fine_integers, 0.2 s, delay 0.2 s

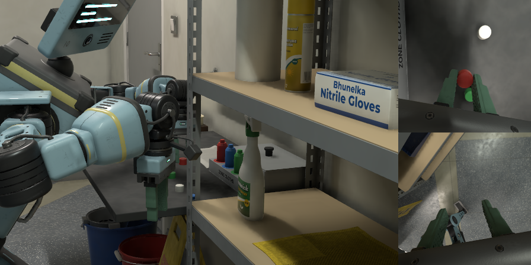R 342 -428 135, 1 -1 -100, -42 -91 0, 55. L 494 179 74, 0 -23 -97, -100 0 0, 24. Base. Camera 197 -1641 576, 18 96 -22, 98 -19 1
34230,-42821,13500,30631,-6789,117,5467,49386,17930,7382,21028,-20995,2431,2354,0,0,0

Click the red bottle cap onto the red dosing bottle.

34218,-42795,13510,30633,-6787,119,5467,52916,19810,11972,21029,-20991,2433,141,4,-4,1
